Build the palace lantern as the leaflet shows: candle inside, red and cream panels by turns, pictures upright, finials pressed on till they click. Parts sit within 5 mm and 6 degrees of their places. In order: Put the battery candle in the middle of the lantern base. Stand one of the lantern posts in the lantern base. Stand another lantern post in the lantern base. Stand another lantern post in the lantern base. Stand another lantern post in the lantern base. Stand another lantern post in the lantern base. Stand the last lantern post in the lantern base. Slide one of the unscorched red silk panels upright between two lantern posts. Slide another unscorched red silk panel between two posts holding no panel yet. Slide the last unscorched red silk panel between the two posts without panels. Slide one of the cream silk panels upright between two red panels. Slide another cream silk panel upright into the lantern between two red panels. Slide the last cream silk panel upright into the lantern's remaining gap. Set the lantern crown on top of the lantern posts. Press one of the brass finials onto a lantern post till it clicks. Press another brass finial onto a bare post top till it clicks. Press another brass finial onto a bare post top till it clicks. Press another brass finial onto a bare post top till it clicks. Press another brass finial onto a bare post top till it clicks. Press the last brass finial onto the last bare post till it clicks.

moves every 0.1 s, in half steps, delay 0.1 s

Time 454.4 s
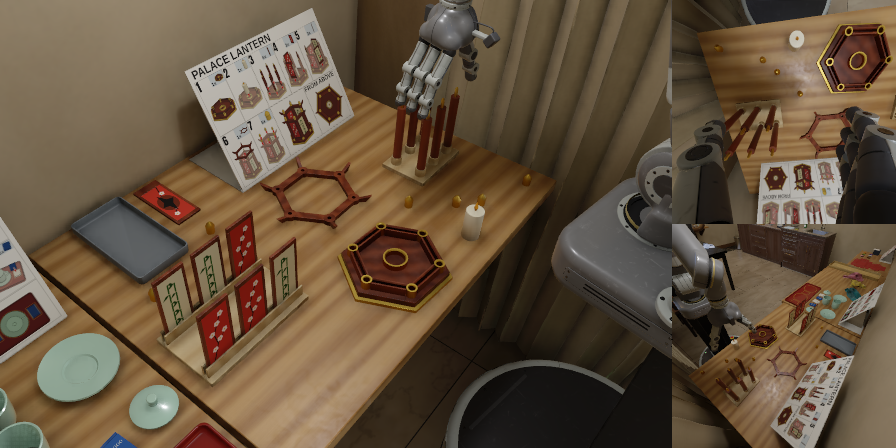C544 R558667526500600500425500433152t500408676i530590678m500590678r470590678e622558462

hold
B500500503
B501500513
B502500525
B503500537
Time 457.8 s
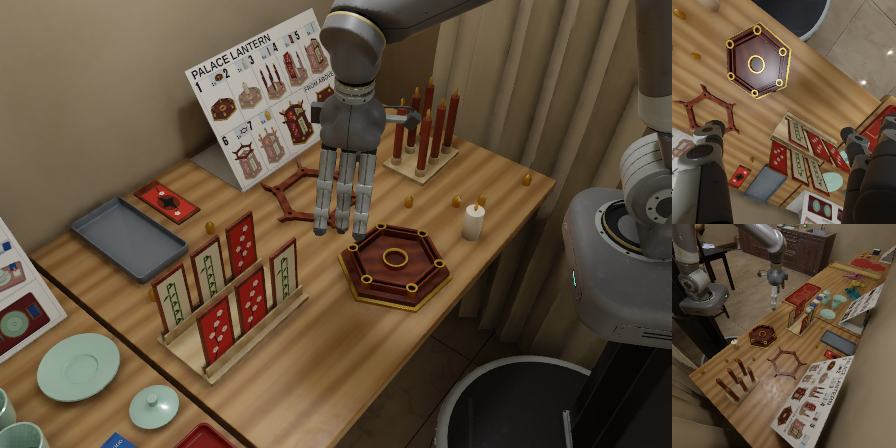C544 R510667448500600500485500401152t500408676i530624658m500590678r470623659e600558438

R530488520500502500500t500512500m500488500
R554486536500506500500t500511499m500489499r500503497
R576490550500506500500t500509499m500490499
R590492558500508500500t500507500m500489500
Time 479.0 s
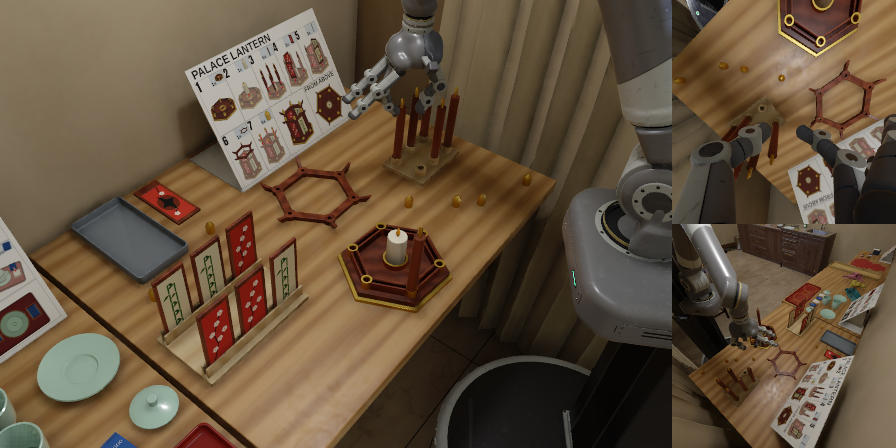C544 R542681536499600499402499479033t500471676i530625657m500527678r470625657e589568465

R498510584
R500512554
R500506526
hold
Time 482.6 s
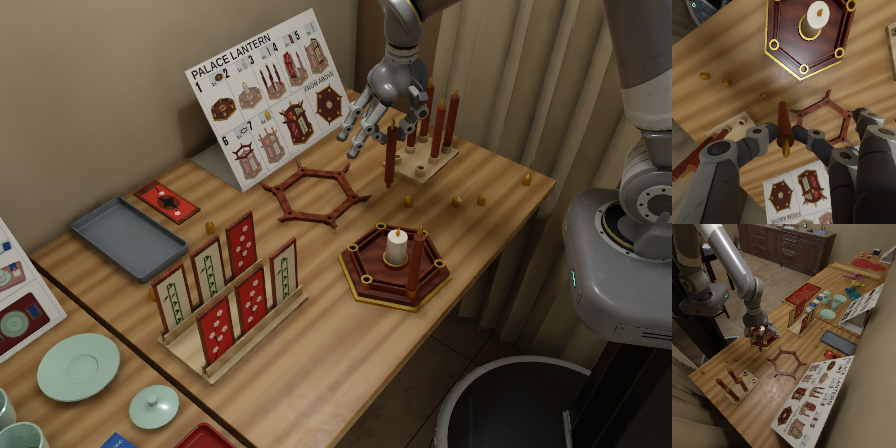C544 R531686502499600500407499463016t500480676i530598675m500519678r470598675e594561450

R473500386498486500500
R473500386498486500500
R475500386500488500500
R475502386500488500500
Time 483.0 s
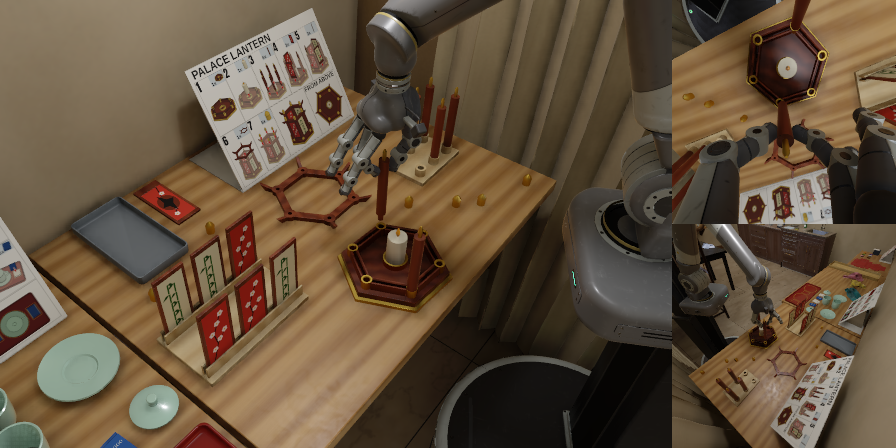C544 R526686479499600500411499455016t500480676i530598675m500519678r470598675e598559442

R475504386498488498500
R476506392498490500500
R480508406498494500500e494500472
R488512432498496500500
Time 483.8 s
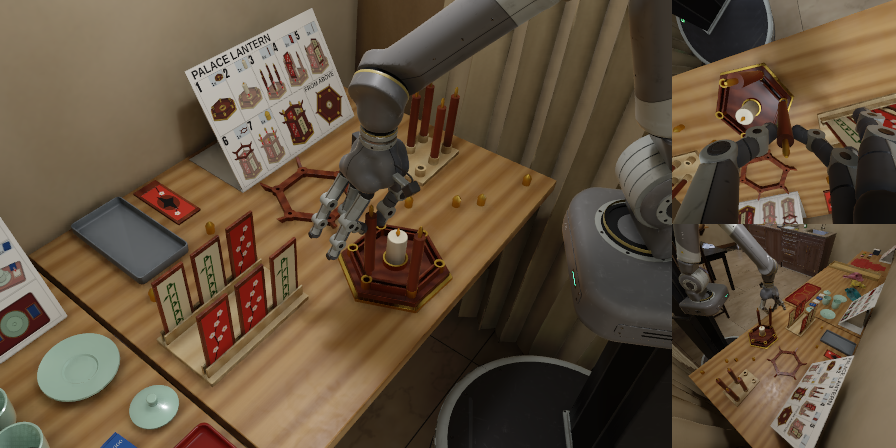C544 R520690450499600500415499447016t500480676i530598675m500519678r470598675e596559434

hold
hold
R500504502500500502500
R500508502
R502510502498500502500
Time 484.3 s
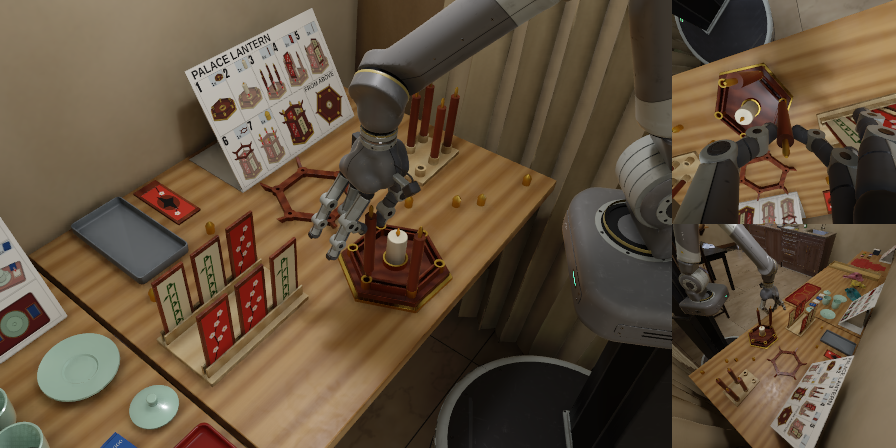C544 R520690450499600499415498447016t500480676i530598675m500519678r470598675e596559435

R502510502498500504500
R500510502
R500510500
R500510498
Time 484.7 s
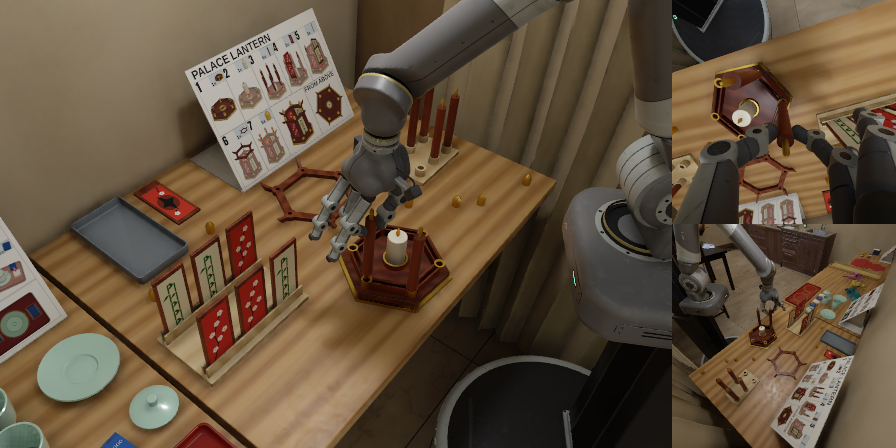C544 R520693451497600499415497447016t500480676i530598675m500519678r470598675e595559435

R502510500
R502510500
R500510500
R498510500
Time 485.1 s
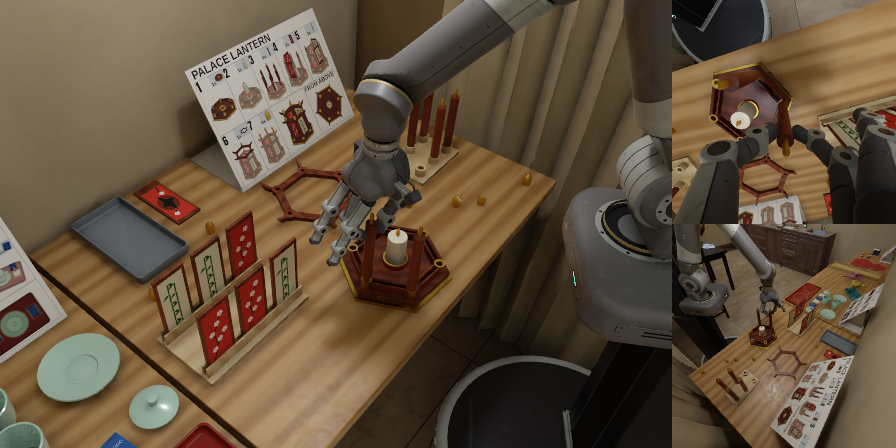C544 R520696450497600498415497447016t500480676i530598675m500519678r470598675e594560435

R500510500
R500510500
R500510500
hold
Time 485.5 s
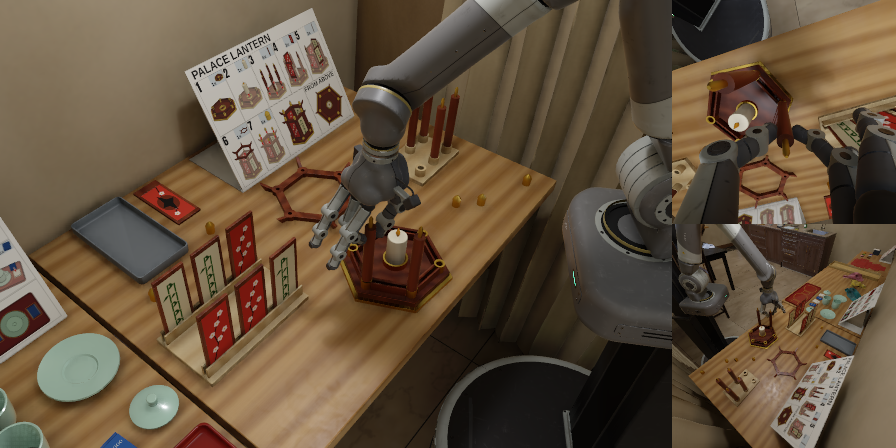C544 R520698450497600499415497447016t500480676i530598675m500519678r470598675e592561435

hold
R500502500t500505498m500491497
Rt500502499m500497499
Rt500499500m500501500
Rt500498500m500502500
Rt500497500m500503500
Rt500496500m500504500
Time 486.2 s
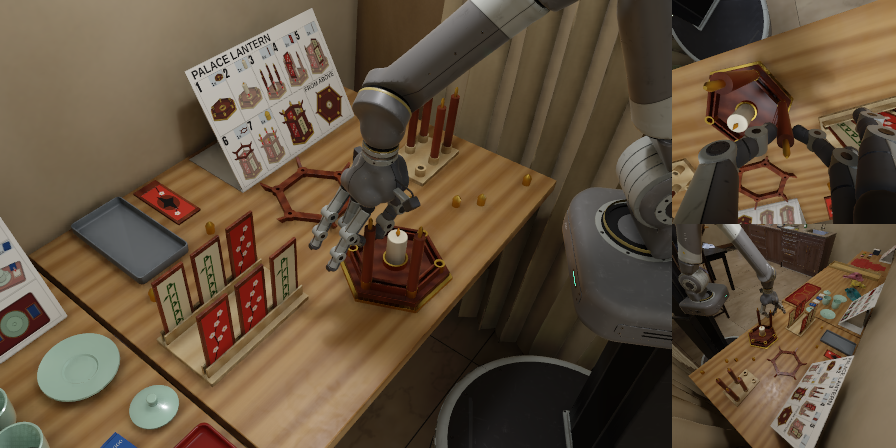C544 R520698450497600499415497447020t500478676i530598675m500522678r470598675e592561435

Rt500494500i500513492m500505500r500513492
Ri500519488m500503500r500516490
Ri500520487r500516490
Ri500514490r500515489
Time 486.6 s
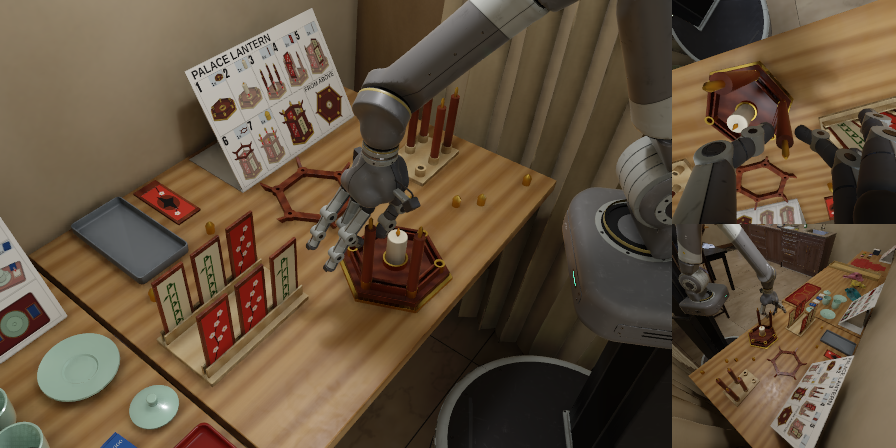C544 R520698450497600499415497447029t500473676i530615665m500526678r470612667e592561435

R500496500t500498500i500509493m500501500r500511491
R500484500i500505495r500508493
R500468500i500503497
R502446500i500504496m500501500
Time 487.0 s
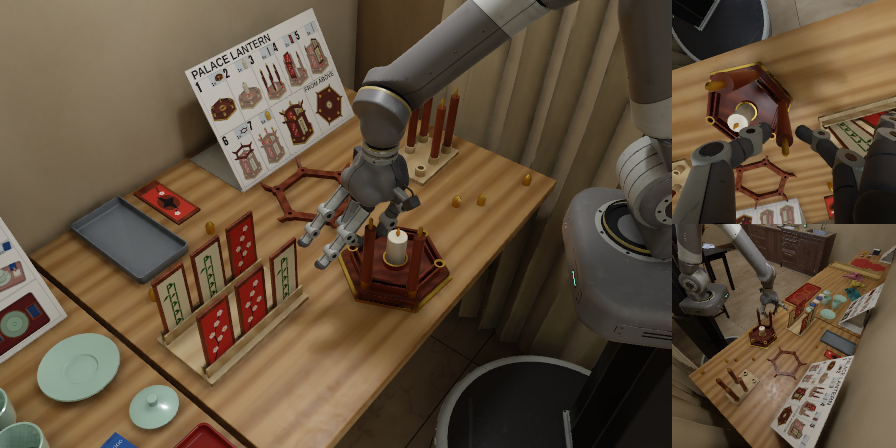C544 R520696450497600498415496447032t500471676i530621660m500526678r470623658e594560435

R502432504i500505496r500501499
R508442518500502498500r500501499
R516462536500504498500
R526478566500506498500
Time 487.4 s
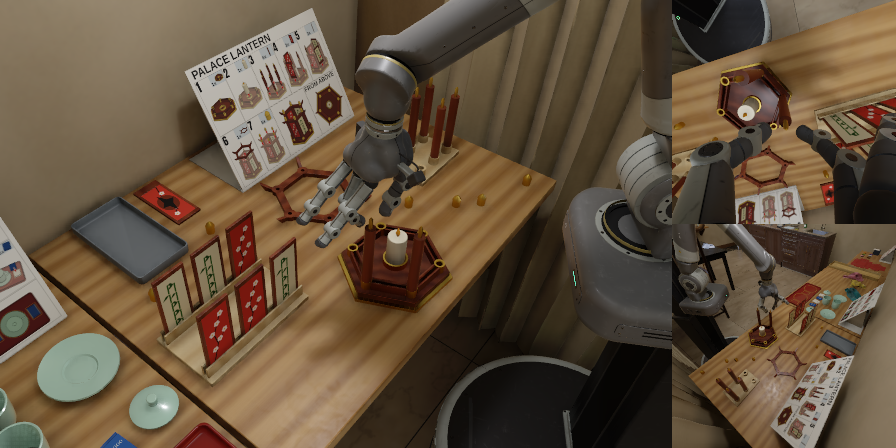C544 R522683453497600499415496448033t500471676i530624658m500527678r470624657e603557435

R540488592500508498500
R546494604500508500500
R546498608500510500500
R546500608500512498500
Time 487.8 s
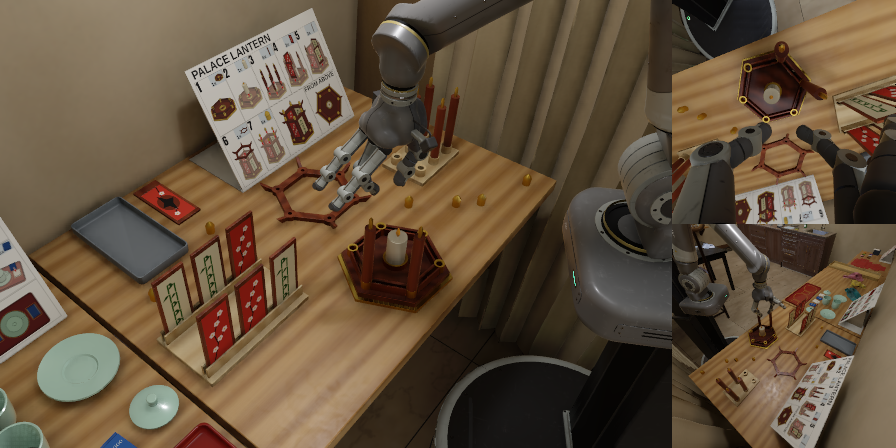C544 R530681473497600499412496453033t500471676i530625657m500527678r470624657e606556440

R548502608502512498500
R548502608502512498500
R546500608502512498500
R546500610502514498500
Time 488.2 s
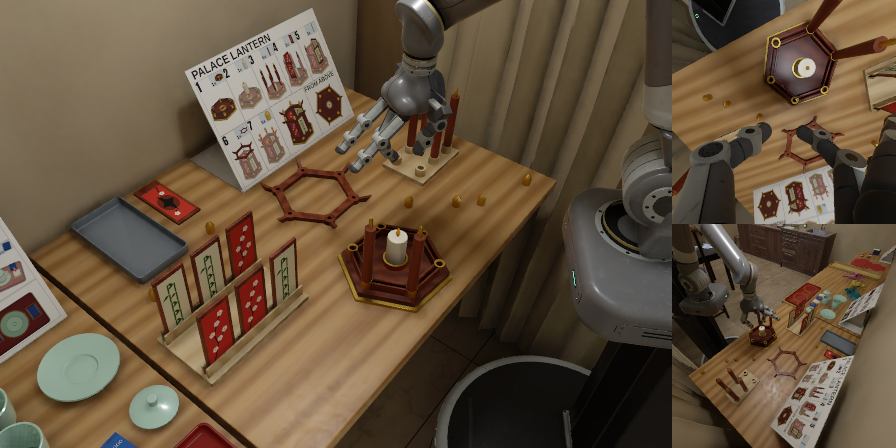C544 R542681500498600499407497462033t500471676i530625657m500527678r470624657e605557446

R546500608502514498500
R548500608502512498500
R548502608502510500500
R546502608500512500500
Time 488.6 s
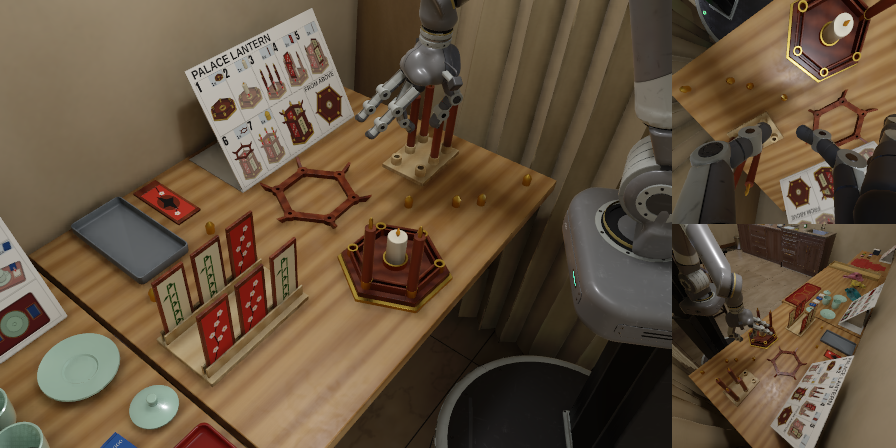C544 R552681522499600499405498470033t500471676i530625657m500527678r470624657e600560455

R546502608500512498500
R544506604502508498500
R540508594502506500500e478528548
R532510570502506500500
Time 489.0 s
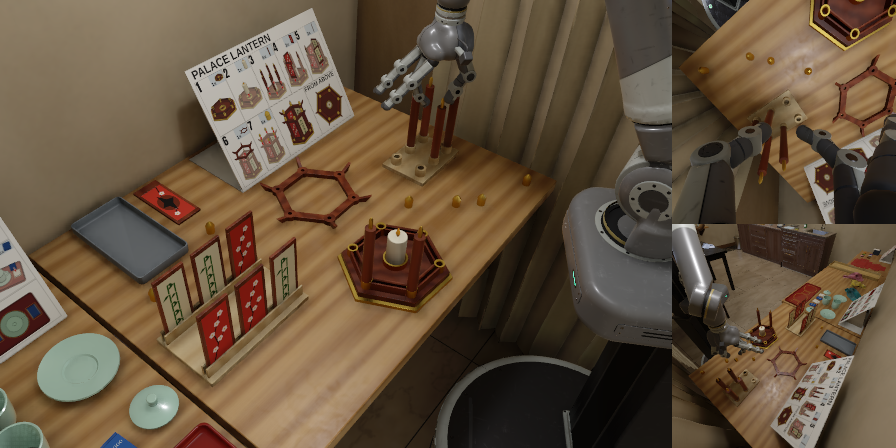C544 R562682545499600499403499477033t500471676i530625657m500527678r470624657e595566467

R520512546
R508508522
hold
R500498498
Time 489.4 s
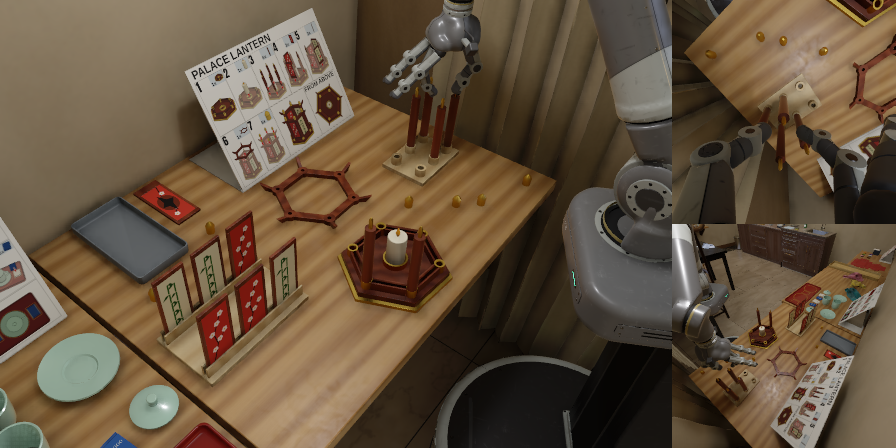C544 R566684554499600499402499480033t500471676i530625657m500527678r470624657e593569471

hold
hold
hold
R500520500
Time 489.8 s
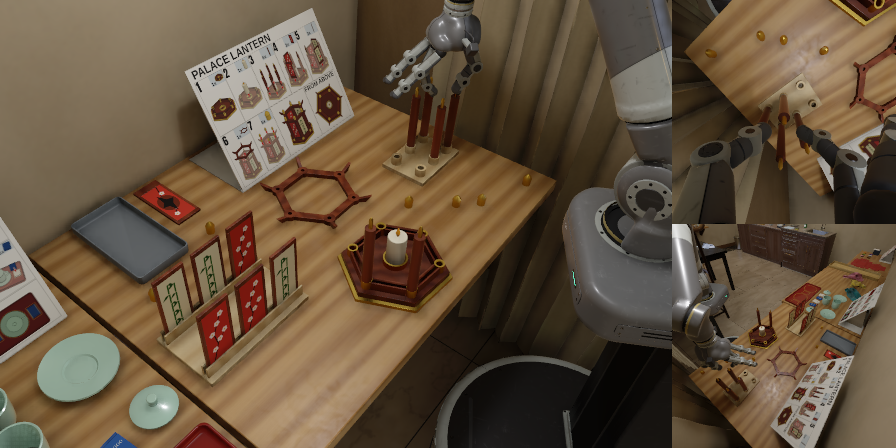C544 R565684554499600500402499479033t500471676i530625657m500527678r470624657e594569471

R498540500
R498556500
R498558500
R500552500
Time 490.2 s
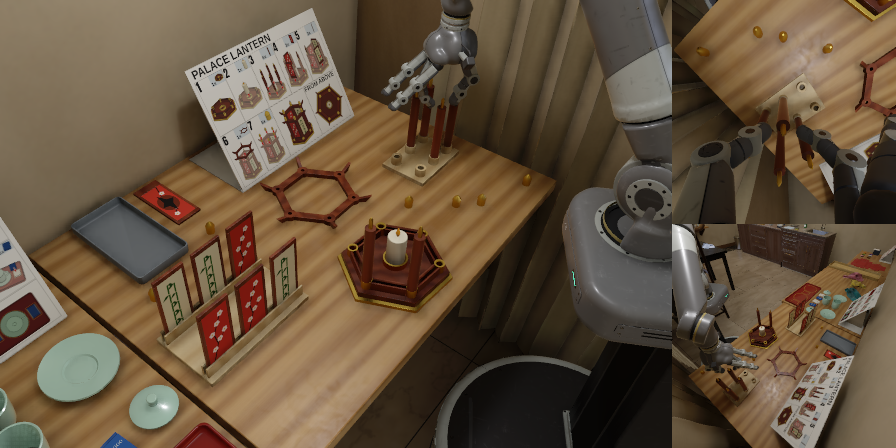C544 R565696554499600500402499479033t500471676i530625657m500527678r470624657e590572475

R500540500t500504500m500496500
R502522500t500505500m500495500
Rm500495500
R500500498t500505500m500495500
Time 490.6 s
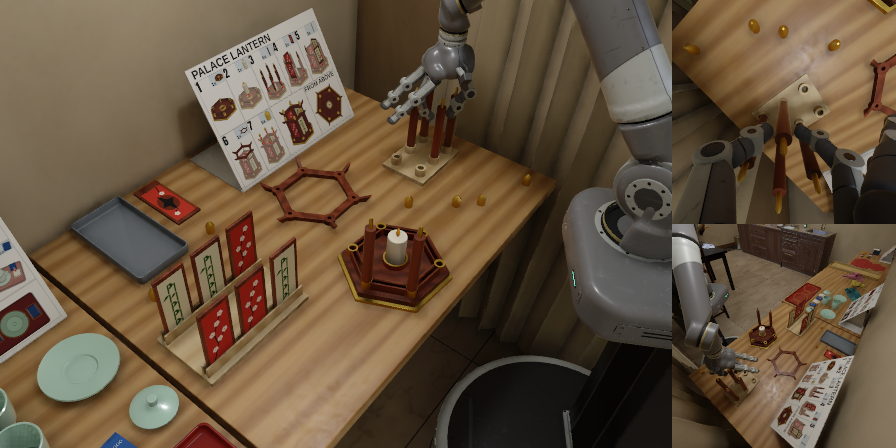C544 R565700554499600500402499480025t500475676i530625657m500523678r470624657e589574477

Rt500505500m500495500
Rt500505500m500495500
Rt500505500m500495500
Rt500501499i500499501m500496498r500499501
Rt500504498i500496503m500492496r500495504
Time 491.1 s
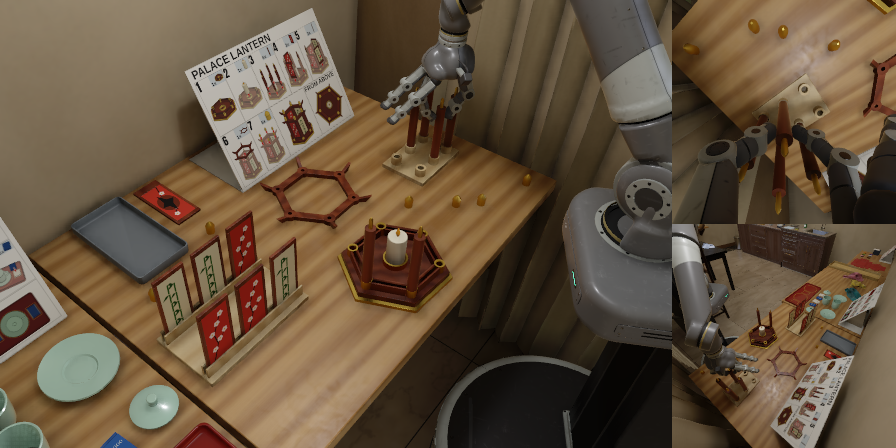C544 R565700554499600500402499479017t500479676i530625657m500519679r470624657e589574477

Rt500507497i500493506m500488495r500493506
R500498500i500493506r500492506
R500484500i500492506r500492506
R500470498i500492506r500492506
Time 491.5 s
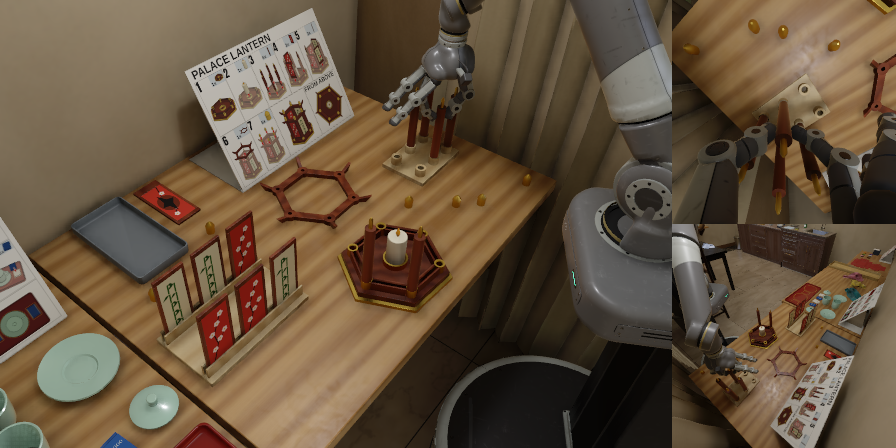C544 R565700554499600500402499479016t500479676i530619662m500518678r470617663e589573476

R496456492i500492506r500492505
R488450482i500492505r500492505
R470456454i500492505r500492505
R452470424i500492505r500492505
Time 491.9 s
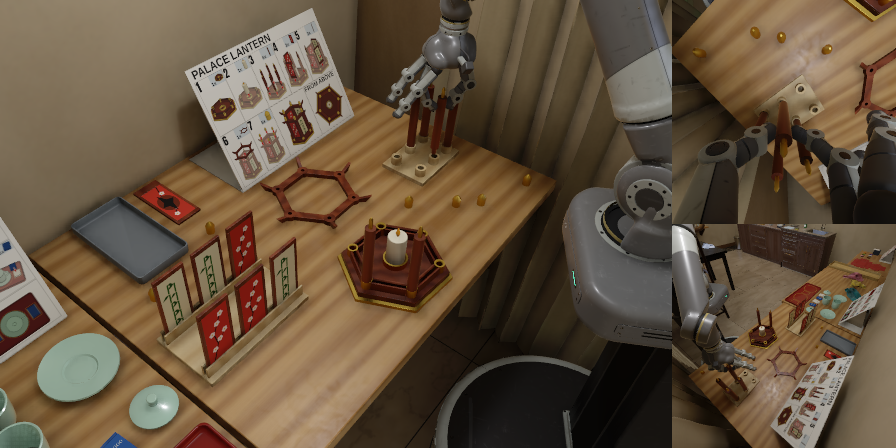C544 R562689548499600500402499480016t500479676i530607670m500518678r470607670e592569469

R442480408i500492504r500492504
R438486400r500491504
R438492398
R436496398i500495502r500496503
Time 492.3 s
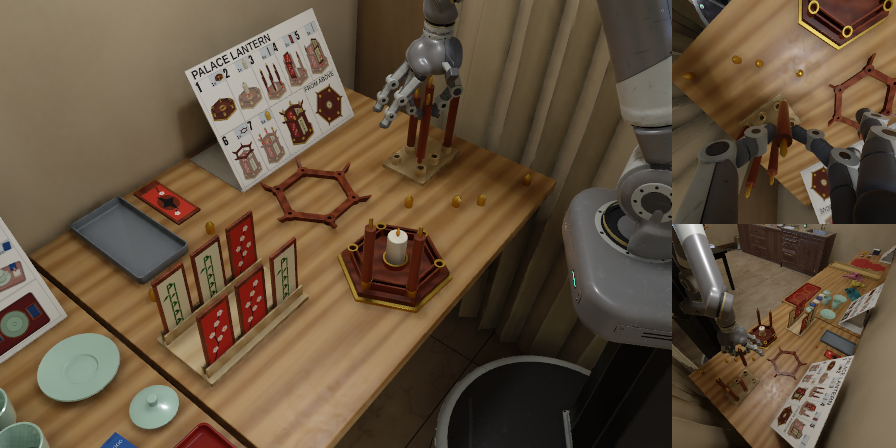C544 R550686530499600500402499480016t500479676i530599674m500518678r470598674e594563457

R434498398
R436498398e494492456
R436498398
R436502396
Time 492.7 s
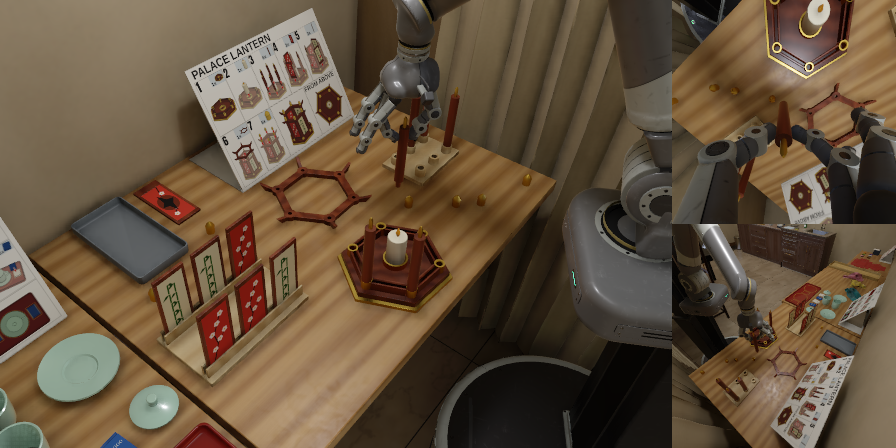C544 R534686504499600500402499480016t500479676i530595676m500518678r470595677e593561447

R436502398
R436502400
R438506402
R446510412
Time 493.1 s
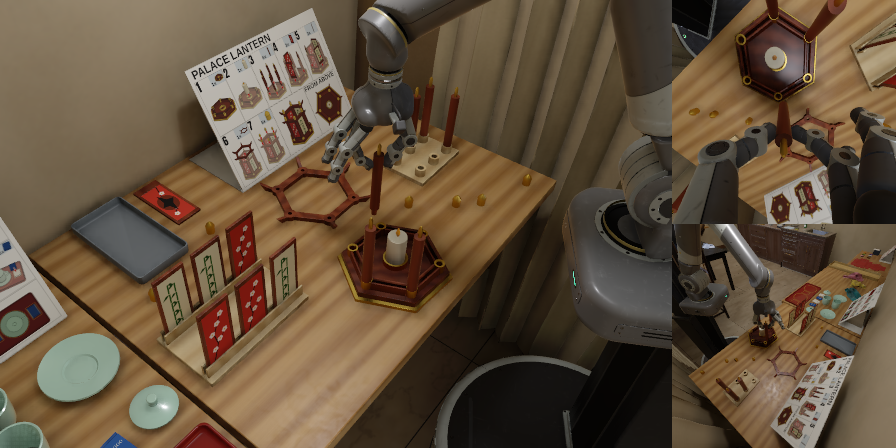C544 R520687482500600500402500480016t500479676i530595676m500518678r470595677e590562440

R460514438
R476514464
R490510484
hold
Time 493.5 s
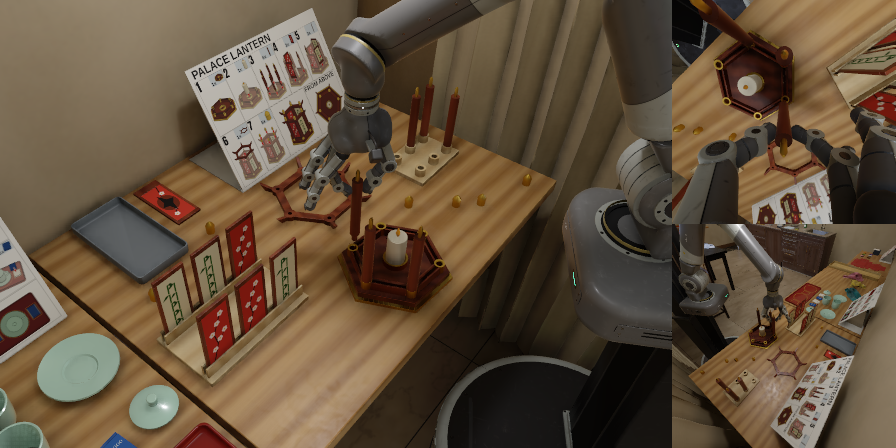C544 R514690472500600500402500480016t500479676i530595676m500518678r470595677e587563438

hold
R500498500
R500500500
R500504500
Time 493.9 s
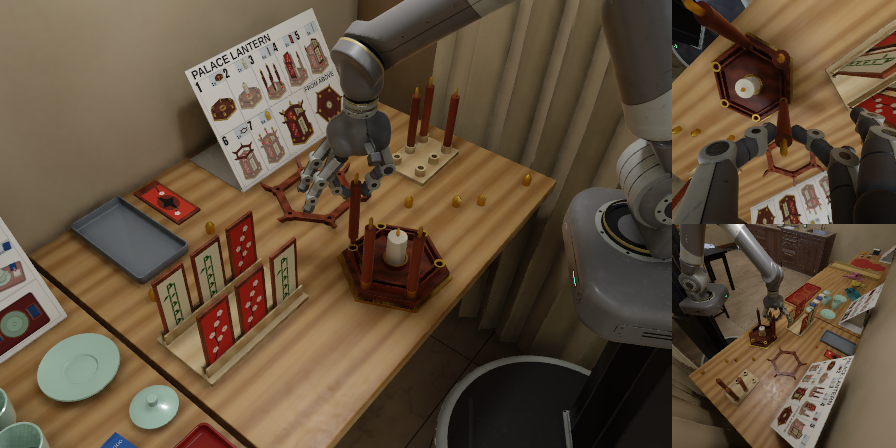C544 R513690472499600500402499479016t500479676i530595676m500518678r470595677e587563438

R500508500
R500510500
R502510500
R502510500
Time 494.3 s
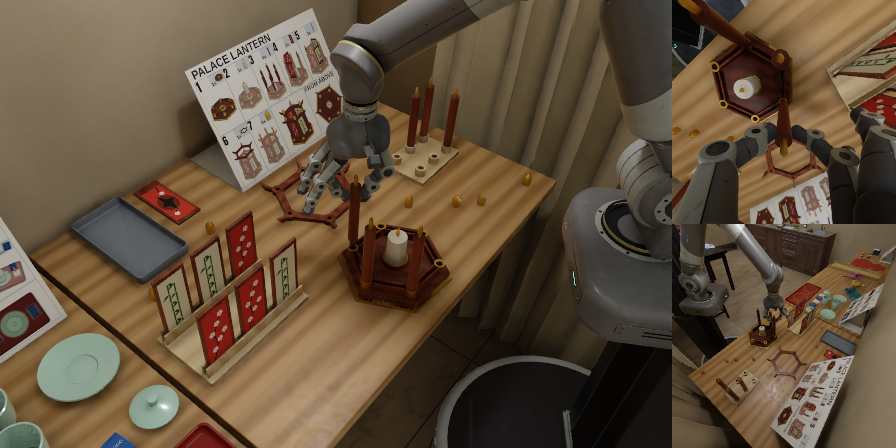C544 R514692472499600500402499479016t500479676i530595676m500518678r470595677e586564438

R500510500
R500510500
R500510500
R500512500
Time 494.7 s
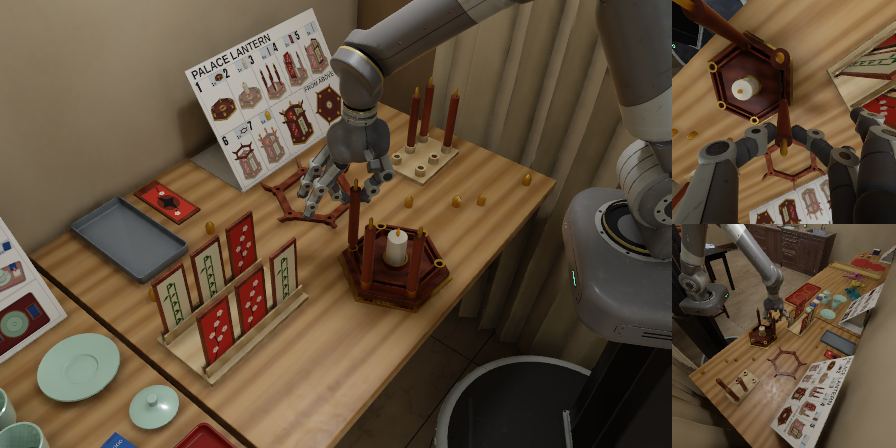C544 R513694472499600500402499479016t500479676i530595676m500518678r470595677e584564438

R500512500
R500510500
R500508500
R500510500
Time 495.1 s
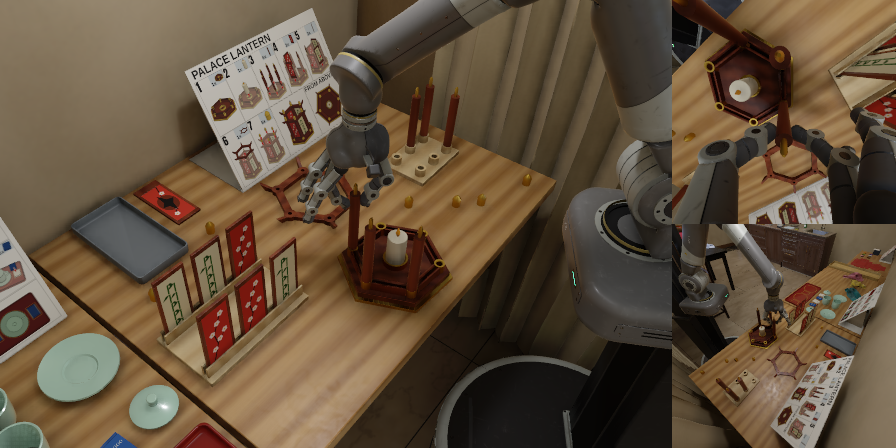C544 R513696472499600500402499479016t500479676i530595676m500518678r470595677e583565438

R500510500
R500506500
hold
hold
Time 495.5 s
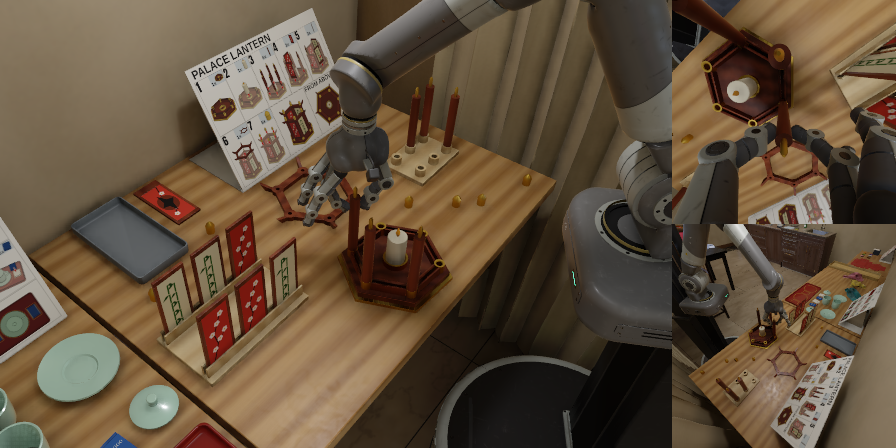C544 R513698472499600500402499479017t500478676i530595676m500519678r470595677e582566438

Rt500504499m500495499
Rt500501500m500499500
Rt500498500m500501500
Rt500497500m500503500
Rt500496500m500504500
Rt500495500i500508496m500505500r500508496
Ri500517491r500517491
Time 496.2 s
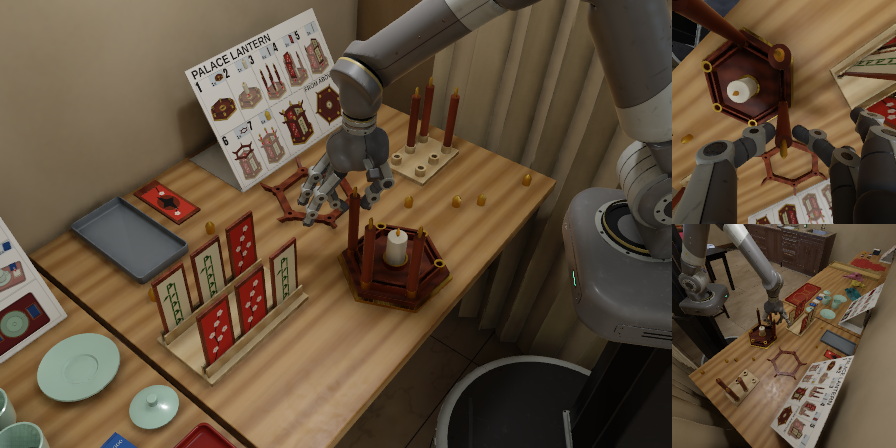C544 R513698472499600500402499479025t500475676i530596675m500523678r470596676e582566438

Ri500517491r500517490
Ri500516489r500514491
Ri500514490m500501500r500507495
R500492500t500498500i500511491m500502500r500507494
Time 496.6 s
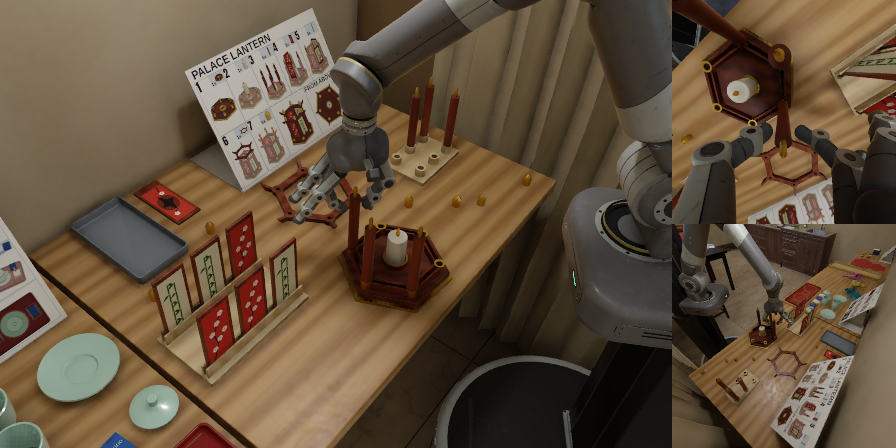C544 R513698472499600500402499479030t500472676i530619662m500525678r470614666e582566439

R502478500r500511491
R502456500i500503497r500510491
R500438500i500502498r500510491
R504438510r500505496
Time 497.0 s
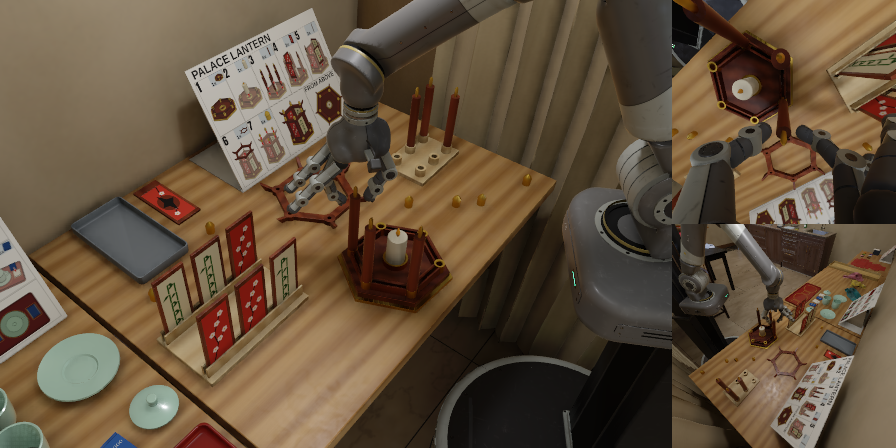C544 R514689472499600500402499479033t500471676i530624658m500527678r470621660e587563438

R510454524
R518472550r500504496
R530484578r500502498
R540490598r500501499
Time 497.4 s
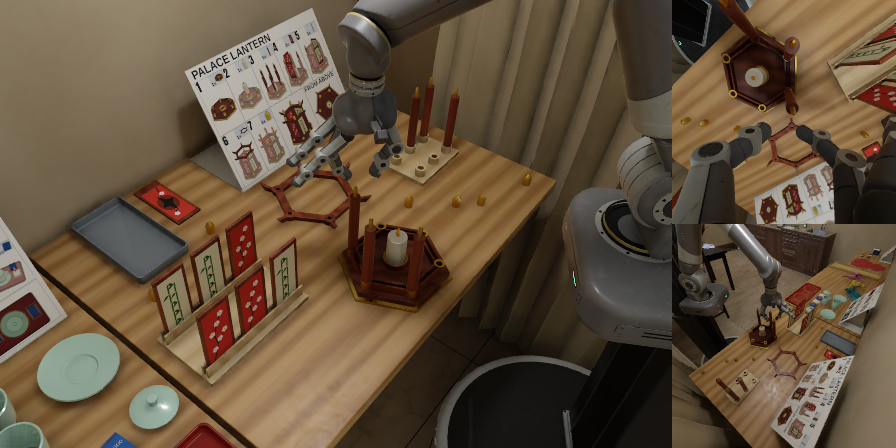C544 R518682482499600500402499479033t500471676i530624657m500527678r470624657e592561441

R546494610
R547496612
R544498610e490510532
R546500610
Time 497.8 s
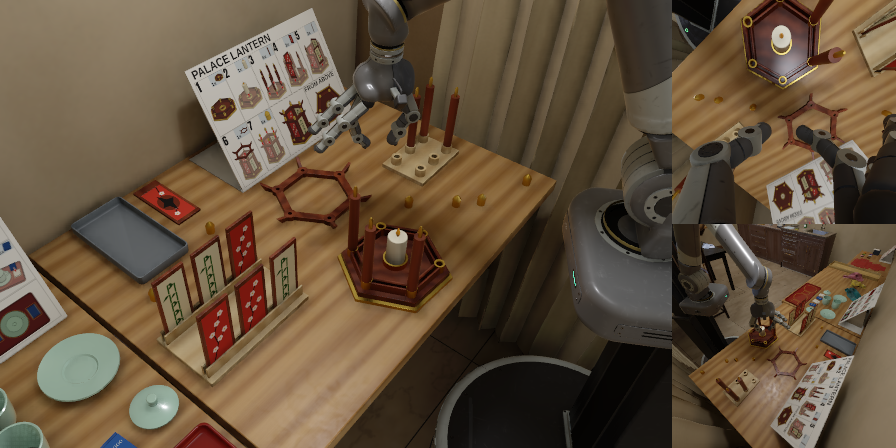C544 R529681510499600499402499479033t500471676i530624657m500527678r470625657e591562448

R546500610
R546500612
R544500612
R544502610
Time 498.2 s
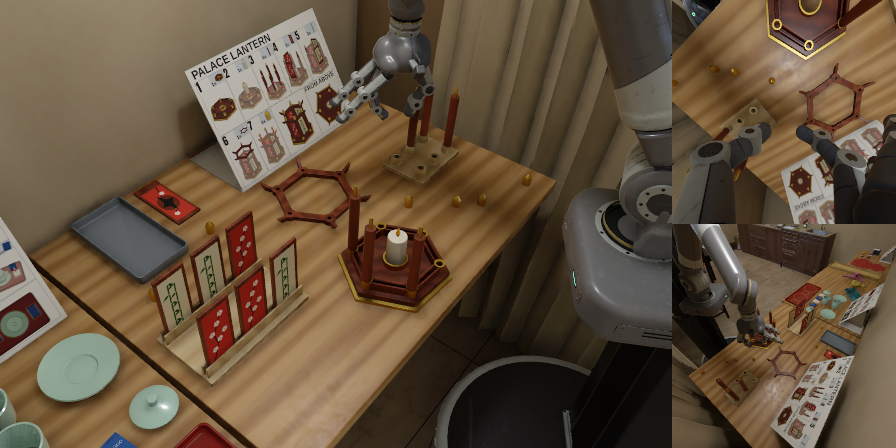C544 R539681535499600499402499479033t500471676i530624657m500527678r470625657e588567459

R546504612
R546504608
R542506602
R534510584
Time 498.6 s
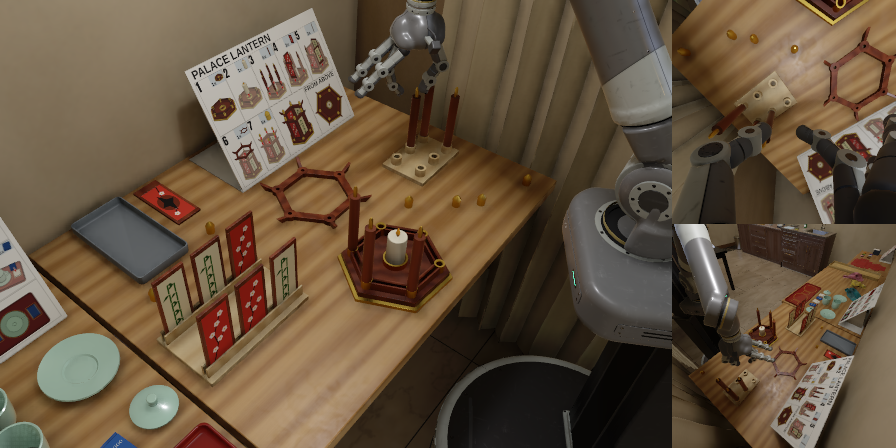C544 R548682556499600499402499479033t500471676i530624657m500527678r470625657e586574474

R524512560
R514510534
R506504512
R502500502
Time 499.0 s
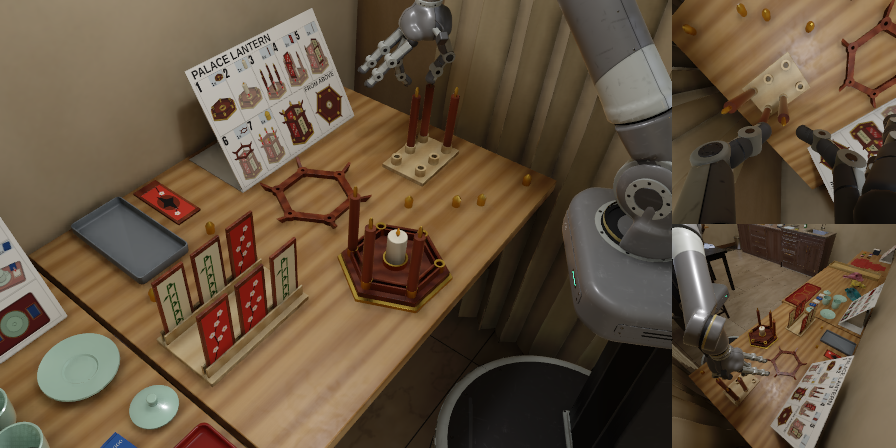C544 R552684565499600499402499479033t500471676i530624657m500527678r470625657e586578480

hold
hold
R498518498
R498540498
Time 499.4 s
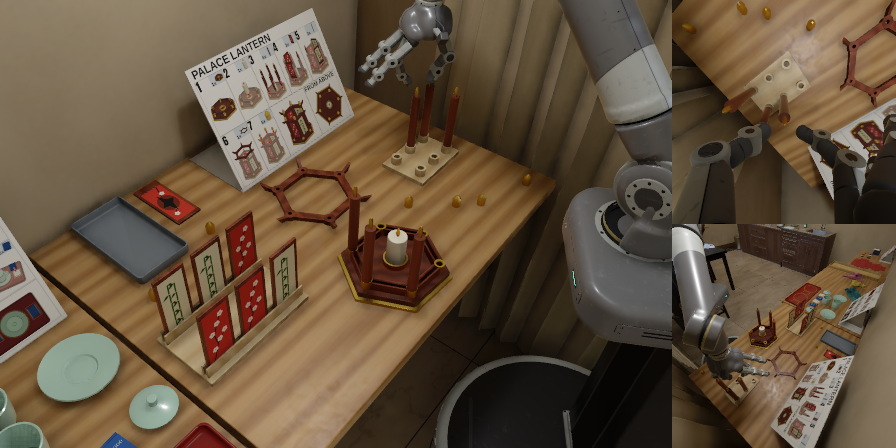C544 R552685565499600500402499479033t500471676i530624657m500527678r470625657e586578480

R498556500e482518510
R500558500e482520512
R500552500e488518512
R500542500t500504500m500496500e492514510
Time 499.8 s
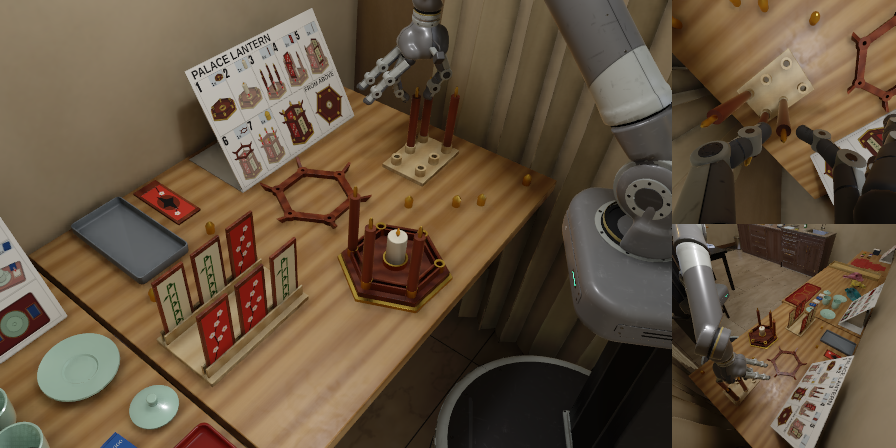C544 R552698565499600500402499480033t500471676i530624657m500527678r470625657e582582483

R500522500t500505500m500495500
Rt500505500m500495500
Rt500505500m500495500
Rt500505500m500495500
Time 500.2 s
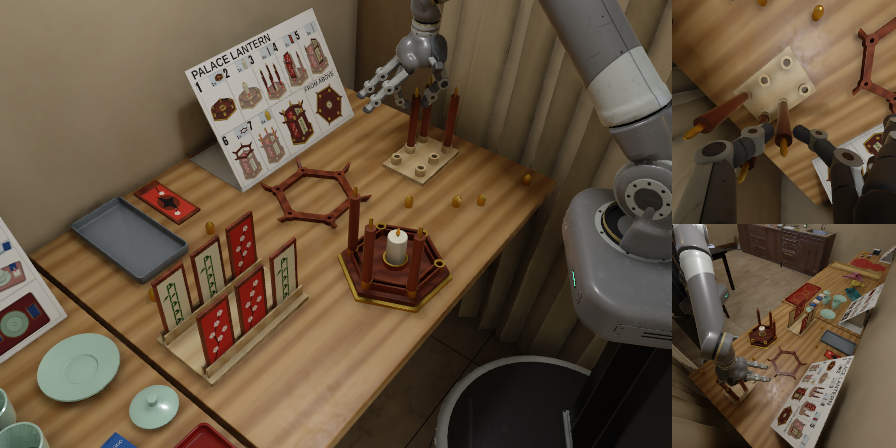C544 R552700565499600500402499479021t500476676i530624657m500521678r470625657e582583483

R500500500t500505500m500495500
Rt500505500m500495500
Rt500502499i500500501m500496498r500499501
Rt500504498i500496504m500492496r500495504
Rt500507497i500493506m500487495r500493506
R500498500i500493506m500488496r500493506
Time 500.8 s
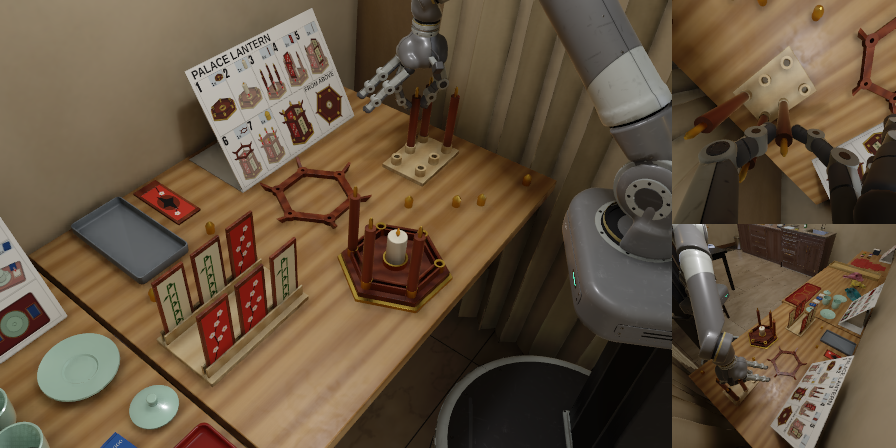C544 R552700565499600500402499479016t500479676i530622660m500518678r470621660e582583483

R500486500i500492506r500492506
R500472498i500492506r500492506
R500458492500502500500i500492506r500492506
R502452482i500492505r500492505
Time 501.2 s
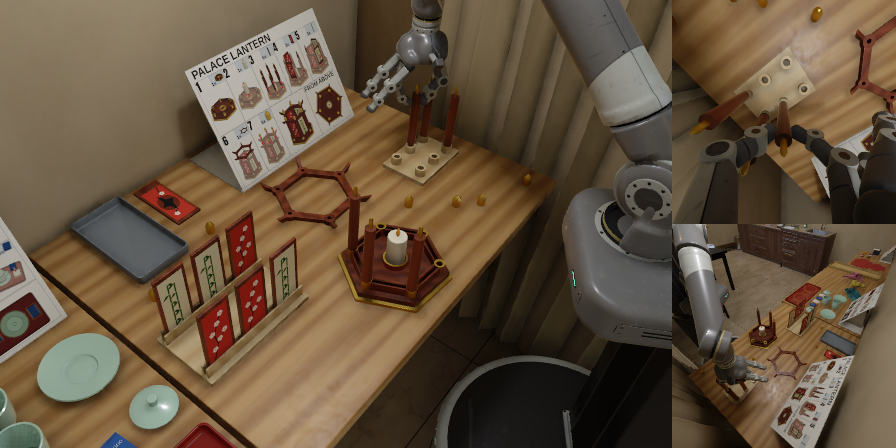C544 R552695564499600500402499480016t500479676i530612667m500518678r470612667e583581481

R502458454500504500500i500492505r500492505
R504468424500506500500i500492505r500492505
R504478400500508500500i500492505r500492504
R505484388498510500500
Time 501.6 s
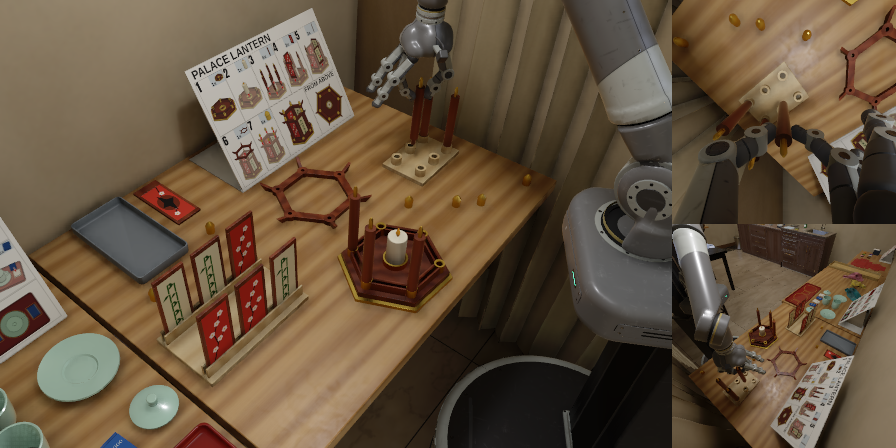C544 R552687549498600501401499484016t500479676i530603673m500518678r470603673e588570469

R507490386498512498500
R508494386498512498500r500495502
R505496384498512500500
R505498384498514500500
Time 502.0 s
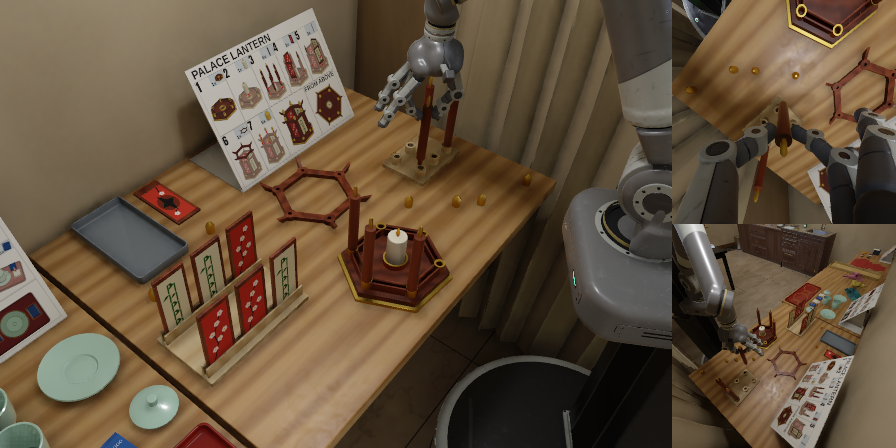C544 R554686523498600501400498494016t500479676i530599675m500518678r470596675e598561453

R505498384498514498500
R505500384498512498500
R505500386498512500500
R507500386498512500500
